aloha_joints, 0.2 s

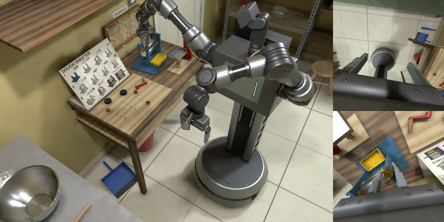R joints -12 134 -103 92 28 40 -162, 35 -779 208, -1 -1 -100, 99 -16 0, 33. L joints 142 -9 -136 83 -38 57 -172, 528 7 329, 0 0 -100, 0 -100 0, 110. Torso joints 689. Base. Camera 1096 406 1213, -49 -48 -73, -66 75 -5
[2.483, -0.154, -2.373, 1.457, -0.666, 0.989, -3.007, 1.00, -0.206, 2.331, -1.806, 1.608, 0.492, 0.703, -2.819, 0.30, 0.689, 0.000, 0.000, 0.000]

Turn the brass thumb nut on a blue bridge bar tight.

[2.484, -0.152, -2.371, 1.460, -0.665, 0.988, -3.006, 1.00, -0.211, 2.331, -1.813, 1.609, 0.508, 0.701, -2.855, 0.30, 0.689, 0.000, 0.000, 0.000]
